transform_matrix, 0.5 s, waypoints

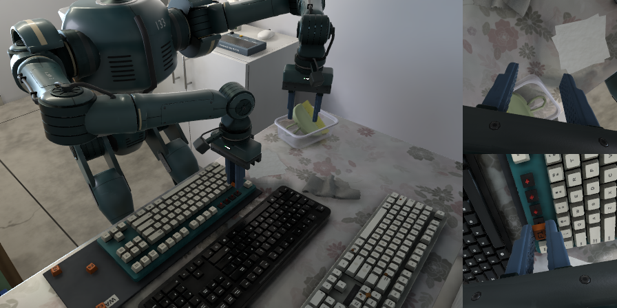R 452 20 66, 1 0 -100, -100 -10 -1, 15. L 459 239 162, 1 0 -100, -81 -58 -1, 50. Base. Camera 912 -395 599, -61 53 -59, 66 75 0
right matrix: 0.098 -0.995 0.006 0.452 -0.995 -0.098 -0.003 0.020 0.004 -0.006 -1.000 0.066; gripper: 0.015
left matrix: 0.581 -0.814 0.013 0.459 -0.814 -0.581 -0.003 0.239 0.010 -0.008 -1.000 0.162; gripper: 0.050
base: 0.000 0.000 0.000

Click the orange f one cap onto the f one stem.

right matrix: 0.099 -0.995 0.007 0.454 -0.995 -0.099 -0.001 0.025 0.002 -0.007 -1.000 0.054; gripper: 0.000
left matrix: 0.582 -0.813 0.009 0.459 -0.813 -0.582 0.002 0.239 0.004 -0.008 -1.000 0.162
base: -0.001 0.000 0.000
